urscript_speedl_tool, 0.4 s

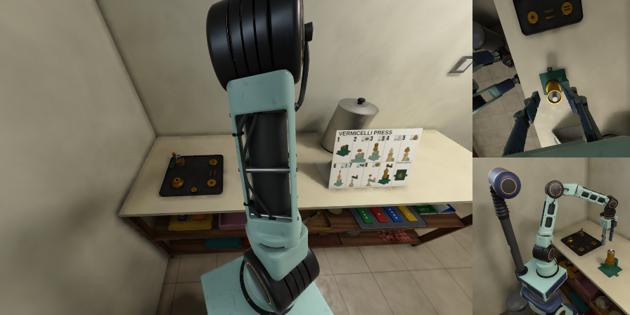R 135 444 523, 0 100 1, -8 -1 100, 58. Base. Head -22 45. Camera 1497, 0 71 71, 100 0 0

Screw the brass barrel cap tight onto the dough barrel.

speedl(in_tool([0.264, 0.008, 0.023, 0.00, 0.00, -1.08]), a=5)
rq_move(115)
set_base([0.000, 0.000, 0.000])
set_head([0.00, 0.00])
